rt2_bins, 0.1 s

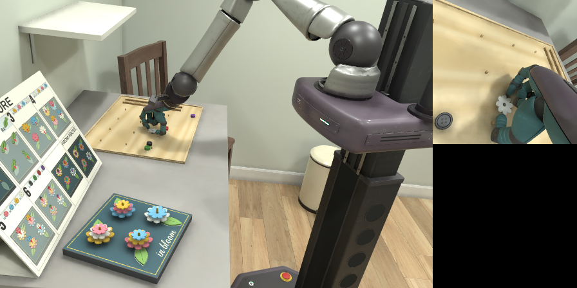R 442 -421 827, 0 -1 -100, 54 -84 0, 21, tips 17 22 107, 17 72 108, 6 44 74, -10 41 66, -21 39 59. Base. Camera 660 720 1429, -33 -82 -48, -94 31 11

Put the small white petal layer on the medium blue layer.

0 128 128 128 128 128 128 217 128 130 128 128 126 128 128 128 128 128 128 128 128 128 128 128 128 128
